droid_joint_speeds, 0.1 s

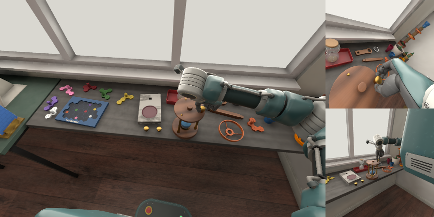R joints 78 32 -87 113 50 -115 127, 503 -91 197, 2 2 -100, 60 -80 0, 18, tips 12 29 124, 24 63 125, 6 63 125, -10 43 56, -22 42 51. Torso joints 709. Base. Camera 126 11 662, 59 11 -80, 18 -98 0

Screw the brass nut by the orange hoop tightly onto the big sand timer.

[0.16, -0.05, -0.16, -0.09, 0.25, 0.03, 0.32, 0.96, 0.000, 0.000, 0.000, 0.000, 0.000, 0.000, 0.000, 0.000, 0.000, 0.000, 0.000, 0.000, 0.000, 0.000, 0.000, -0.001, 0.000, 0.000, 0.00]
